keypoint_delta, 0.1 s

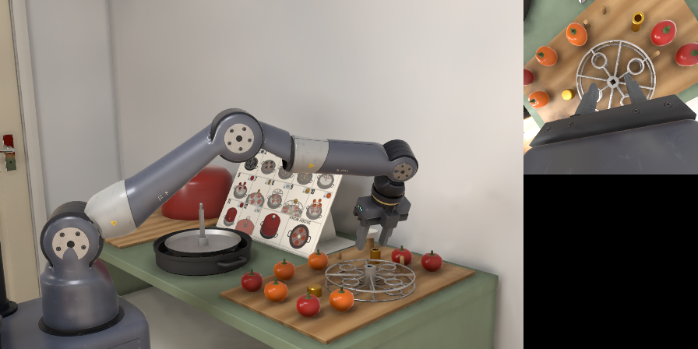R 235 449 1374, -16 90 41, 93 0 37, 50. Base. Camera 562, -1 20 98, 100 3 0

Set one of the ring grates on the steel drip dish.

R499525500501501501501501501 B500500500
